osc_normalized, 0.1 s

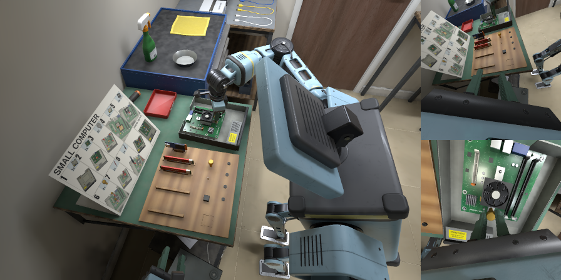R 483 -319 77, 2 0 -100, 38 -93 1, 19. L 477 319 247, 15 -80 -58, -87 17 -46, 36. Base. Camera 366 412 911, 11 -57 -81, -98 -20 0

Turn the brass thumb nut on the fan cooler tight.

[0.000, 0.000, 0.000, 0.002, -0.001, -0.325, 1.00, 0.000, 0.000, 0.000, 0.000, 0.000, 0.000, 0.35, 0.000, 0.000, 0.000]
